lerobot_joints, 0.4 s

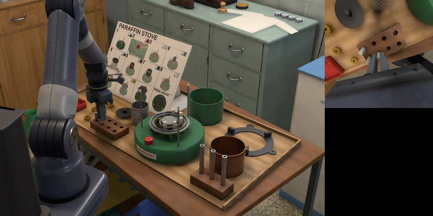R joints -9 39 99 -1 42 44, 467 67 71, 1 -1 -100, -57 -82 0, 11. Torso joints 505. Base. Camera -803 -616 946, 81 28 -51, 32 -95 -2
{"j1.pos": -9.5, "j2.pos": 38.8, "j3.pos": 98.6, "j4.pos": -0.6, "j5.pos": 42.3, "j6.pos": 44.4, "grip.pos": 10, "t1.pos": 505.0, "forward.pos": 0.0, "left.pos": 0.0, "turn_left.pos": 0.0}

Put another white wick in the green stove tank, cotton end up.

{"j1.pos": -9.4, "j2.pos": 37.8, "j3.pos": 98.5, "j4.pos": -0.4, "j5.pos": 43.5, "j6.pos": 44.3, "grip.pos": 0, "t1.pos": 505.1, "forward.pos": 0.0, "left.pos": 0.0, "turn_left.pos": 0.0}
